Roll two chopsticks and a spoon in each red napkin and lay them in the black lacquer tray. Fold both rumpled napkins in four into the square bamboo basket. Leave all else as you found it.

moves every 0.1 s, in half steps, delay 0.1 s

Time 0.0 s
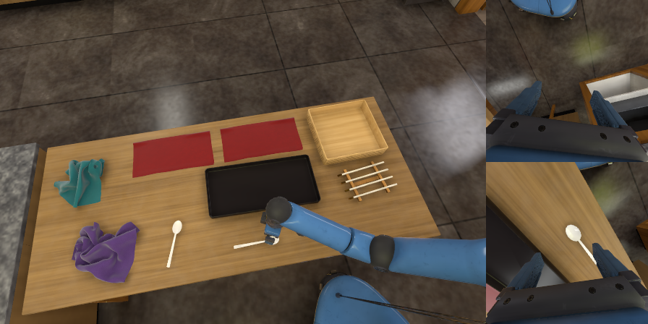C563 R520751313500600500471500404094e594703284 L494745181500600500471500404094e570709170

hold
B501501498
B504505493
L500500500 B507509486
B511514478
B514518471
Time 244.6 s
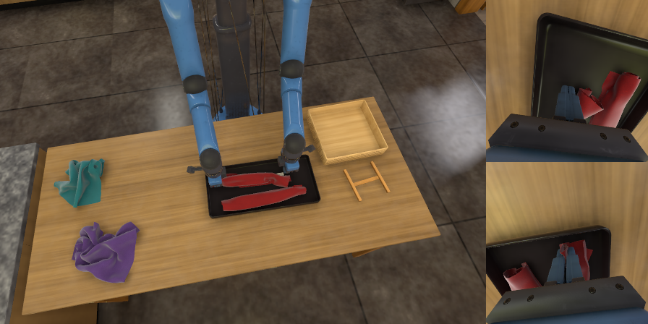C563 R464773366500600500483500599007e446706443 L540770380500600500519500402000e541704459

L492480494
L494482494
L496486496
L496490498
hold
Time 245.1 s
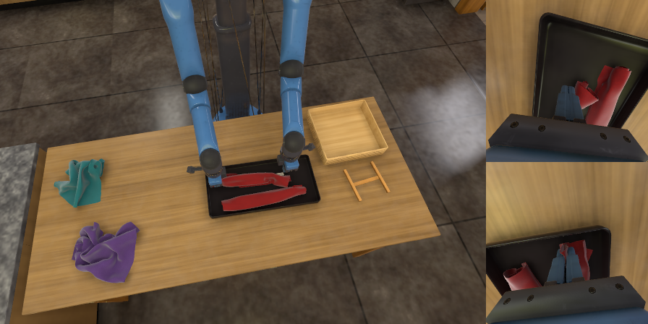C563 R464773366500600500483500599007e446706443 L538766378500600500519500402000e541704458

hold
hold
hold
L500500500500500500528
hold
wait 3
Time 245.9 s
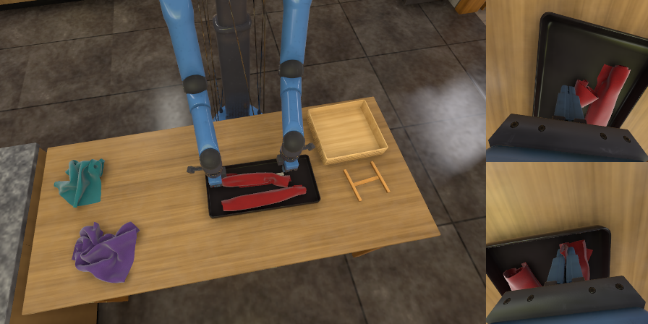C563 R464773366500600500483500599007e446706443 L538765378500600500519500402016e541704458

hold
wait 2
L500500498500500500497
L498502498
L494504496
L490504496
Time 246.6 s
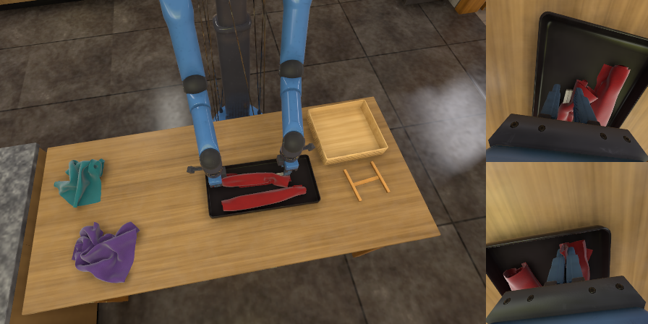C563 R464773366500600500483500599007e446706443 L538766378500600500519500402028e541704458

L490504494
L490506494500502500497
L490506496
L492508498498502500497
L496510498
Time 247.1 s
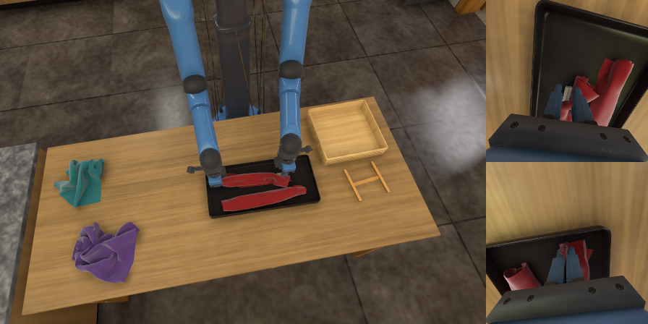C563 R464773366500600500483500599007e446706443 L535767377500600500518500402019e540703456

L500512500500500500500
L500512500
L500512500
L500512500
L500512500
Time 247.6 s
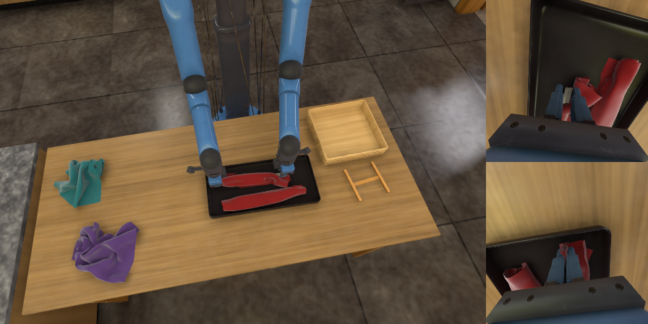C563 R464773366500600500483500599007e446706443 L535771377500600500518500402019e540702456

L500510500
hold
L500502500
hold
hold
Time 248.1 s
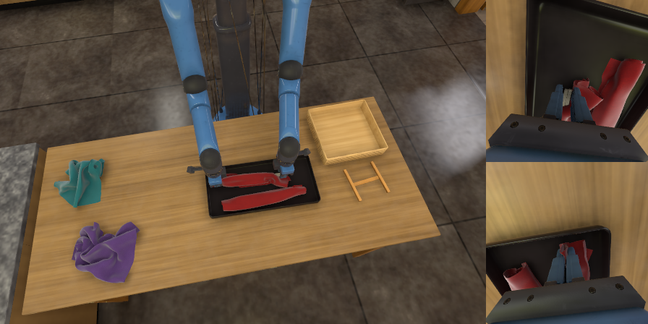C563 R464773366500600500483500599007e446706443 L535772376500600500518500402019e540702455

hold
hold
hold
L500500500500500500497
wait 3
L500500500500500500497
hold
L500500500500500500497
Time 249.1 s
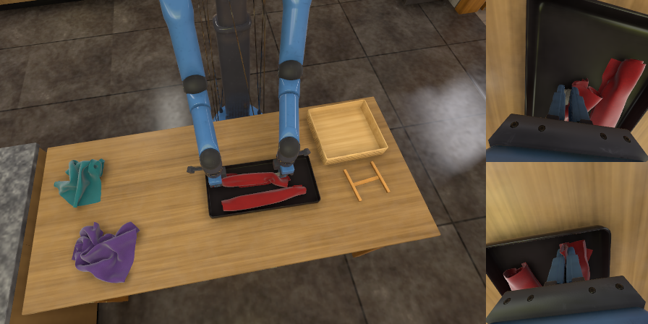C563 R464773366500600500483500599007e446706443 L535772377500600500518500402014e540702456

hold
hold
hold
hold
hold
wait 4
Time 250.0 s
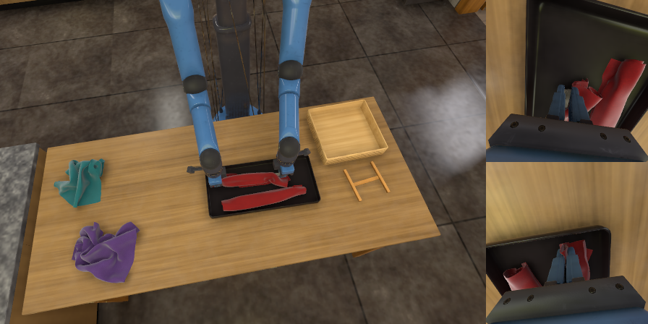C563 R464773366500600500483500599007e446706443 L535772377500600500518500402013e540702456

hold
hold
hold
hold
hold
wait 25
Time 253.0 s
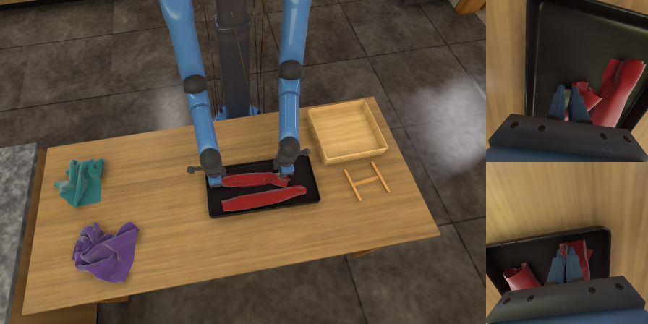C563 R464773366500600500483500599007e446706443 L535772377500600500518500402013e540702456

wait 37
L500500500500500500495
hold
hold
hold
hold
hold
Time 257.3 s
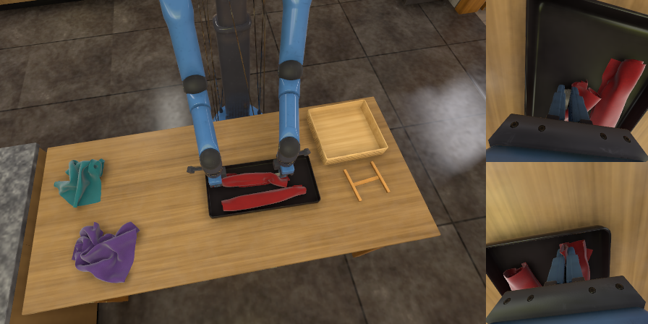C563 R464773366500600500483500599007e446706443 L535773376500600500518500402013e540702456

hold
hold
hold
hold
hold
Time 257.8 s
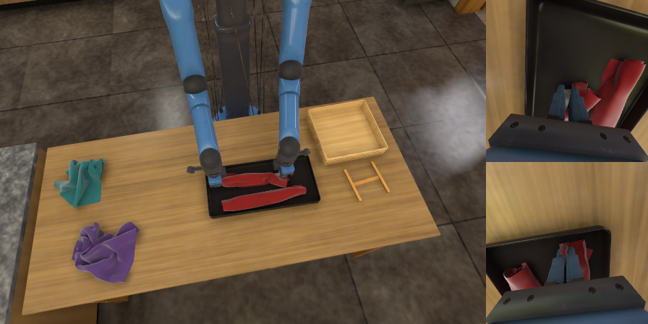C563 R464773366500600500483500599007e446706443 L535773377500600500518500402013e540702456

R500496500 L500496500
R500492502 L500490502
R500484502 L498484502
R500478502 L498478502
R500474502 L500474502
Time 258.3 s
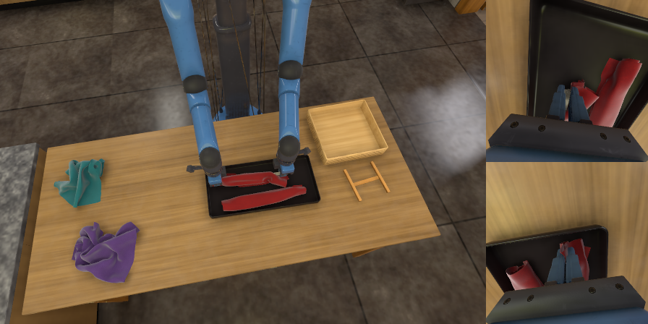C563 R464771366500600500483500599007e446706444 L534770377500600500518500402013e540703456

R500474504 L500472504
R496472506 L496470506
R492472510 L492472508
R486472514 L486472514
R480470518 L480470520
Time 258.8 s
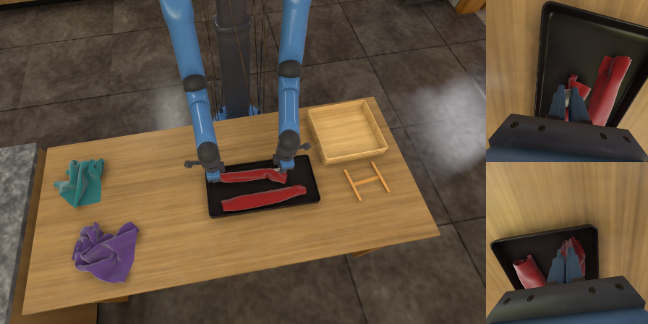C563 R463763368500600500483500599007e446707445 L533763378500600500518500402013e539704458

R476472522 L476472522
R474476526 L472476526
R466482532 L466482532
R460490536 L460490534
R456498538 L456496538
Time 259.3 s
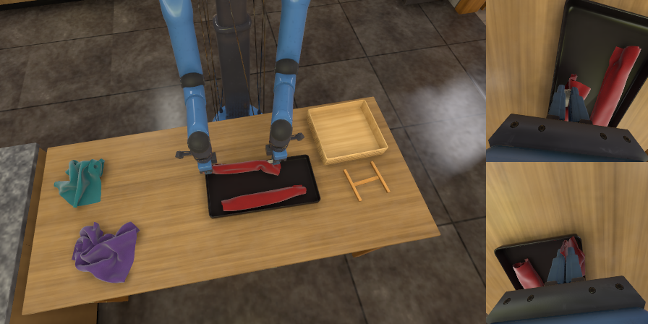C563 R454757376500600500483500599007e442711454 L524756386500600500518500402013e536707465

R454500540 L454500540
R452500542 L452502542
R452502542 L452500542
R452502542 L452500542
R454502540 L454500540
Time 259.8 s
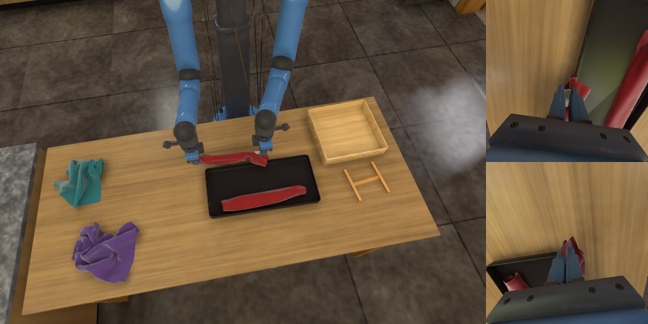C563 R441757387500600500483500599007e438715465 L511756397500600500518500402013e533711473

R454502540 L452500540
R452500540 L452502540
R452500540 L452502540
R454502542 L452500542
R454502542 L454500542
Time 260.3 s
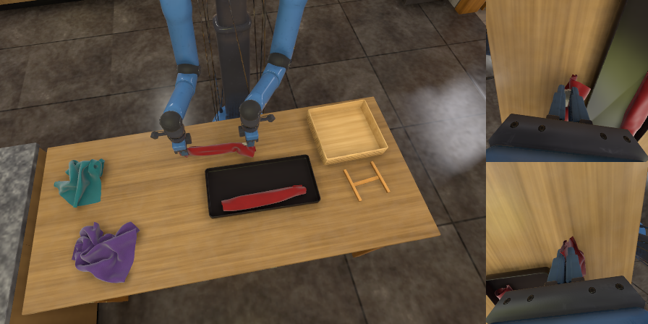C563 R428758398500600500483500599007e436716475 L498757408500600500518500402013e531712480

R454500540 L454502540
R458504536 L458504536
R464510532 L464510532
R476520522 L476518522
R488528514 L488526512
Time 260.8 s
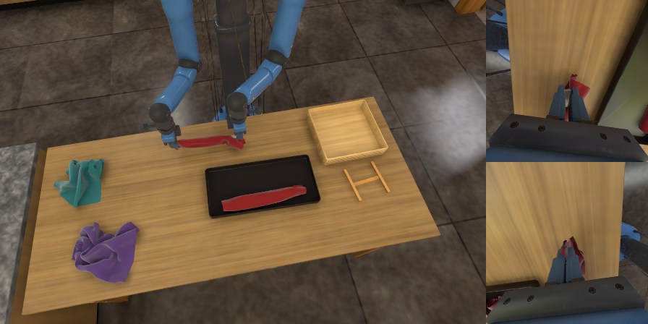C563 R417760407500600500483500599007e436717483 L487759417500600500518500402013e529713484

R496532506 L496532506
R500532502 L500534504
R502528500 L500528500
R502524496 L502524496
R502520490 L502520490
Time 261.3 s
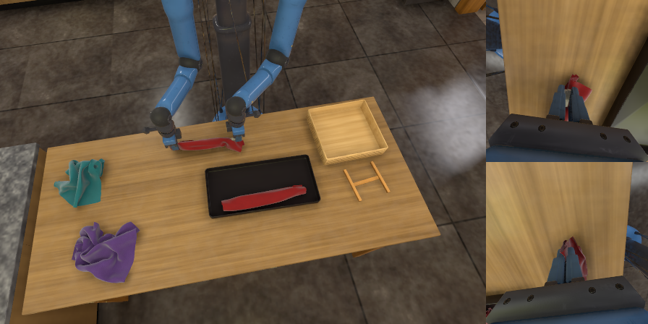C563 R417768407500600500483500599007e436717484 L487768418500600500518500402013e530714485

R502516486 L502516486
R502514484 L502514484
R502514482 L504512482
R504514484 L504512484
R504512484 L502512484
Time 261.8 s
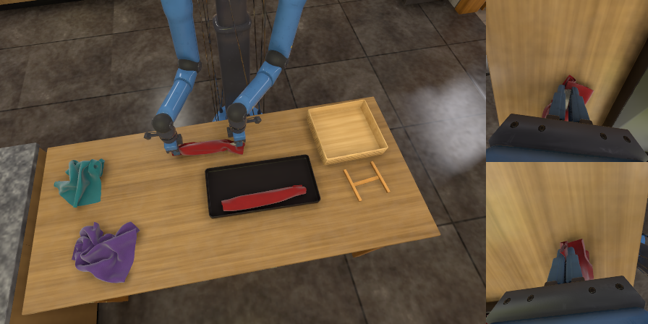C563 R417772403500600500483500599007e436717481 L488772414500600500518500402013e529713483

R502510486 L502510486
R502506486 L502508486
R502506490 L502504488
R502506492 L502504492
hold
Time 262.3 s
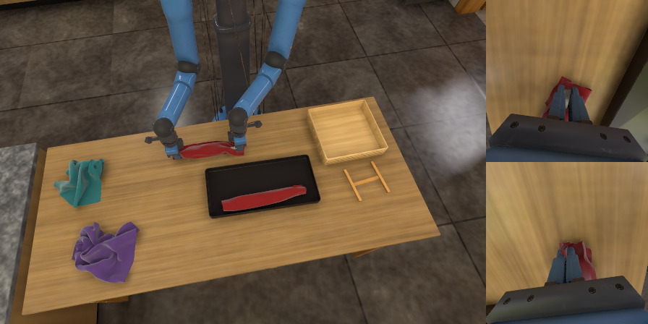C563 R418774400500600500483500599007e435716478 L488774410500600500518500402013e528712480

hold
hold
hold
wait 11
L500500500
L502498500
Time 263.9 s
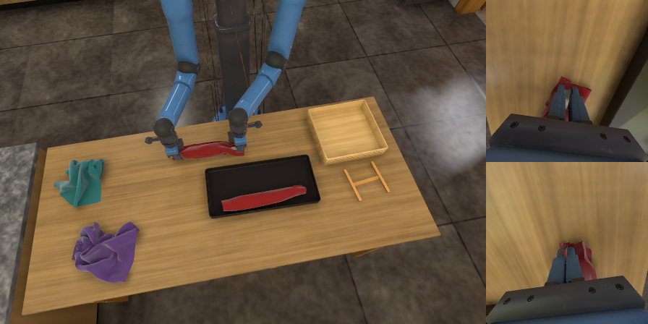C563 R418774399500600500483500599007e435716477 L488774410500600500518500402013e528712479

L504496500
L504494500
L506494500
L508496500
L508498500
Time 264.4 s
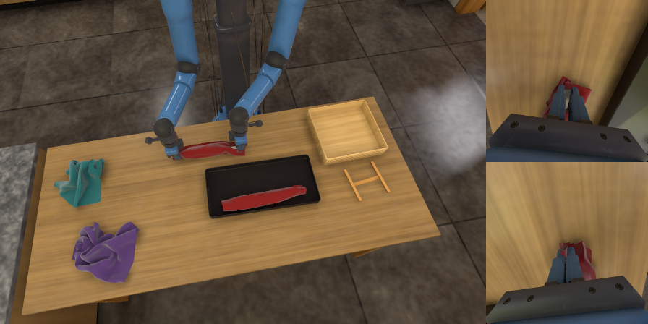C563 R418774399500600500483500599007e435716477 L489773410500600500518500402013e529712480

L508498500
L510498500
L510500500
L510500500
L512500502
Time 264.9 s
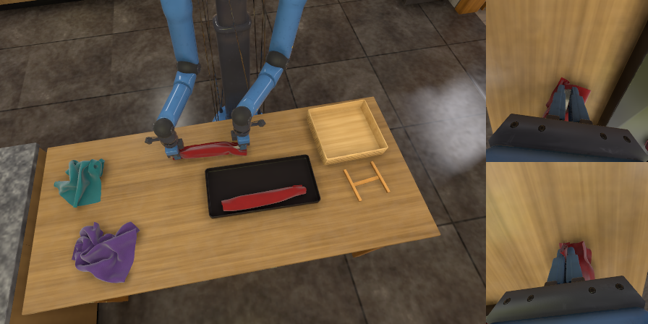C563 R418774399500600500483500599007e435716477 L492772411500600500518500402013e530713481

L512500502
L510500502
L510500500
L510500500
L510500502
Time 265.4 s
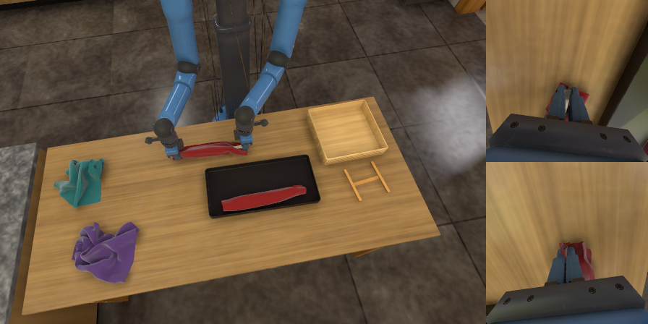C563 R418774399500600500483500599007e435716477 L495772411500600500518500402013e531713483

L510500502
L512500500
L512500500
L510500502
L510500502
